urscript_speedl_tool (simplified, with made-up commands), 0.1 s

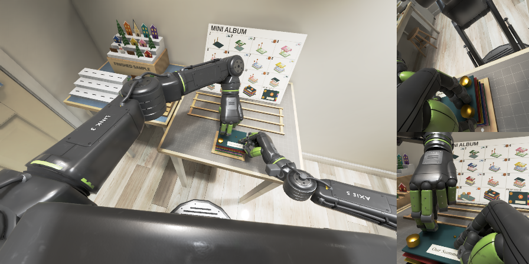R 163 484 274, -61 66 44, 25 -37 90, 0, tips 21 44 80, 17 46 124, 6 44 74, -10 40 66, -22 39 60. L 98 475 332, 0 100 0, -6 0 100, 23, tips 17 -29 124, 23 -67 126, 6 -65 125, -10 -41 57, -22 -41 52. Base. Head 5 57. Camera 548, 0 84 55, 100 0 0

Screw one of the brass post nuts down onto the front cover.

right: speedl(in_tool([-0.002, -0.001, -0.003, 0.00, 0.00, 0.00]), a=5)
right: rq_move(255)
right: set_thumb([0.000, 0.000, 0.000])
right: set_index([0.000, 0.000, 0.000])
right: set_middle([0.000, 0.000, 0.000])
right: set_ring([0.000, 0.000, 0.000])
right: set_little([0.000, 0.000, 0.000])
left: speedl(in_tool([0.000, 0.000, 0.000, -0.04, 0.00, -1.09]), a=5)
left: rq_move(190)
left: set_thumb([-0.011, 0.004, 0.000])
left: set_index([0.000, 0.000, 0.000])
left: set_middle([0.000, 0.000, 0.000])
left: set_ring([-0.002, -0.004, 0.012])
left: set_little([0.000, 0.000, 0.000])
set_base([0.000, 0.000, 0.00])
set_head([0.00, 0.00])
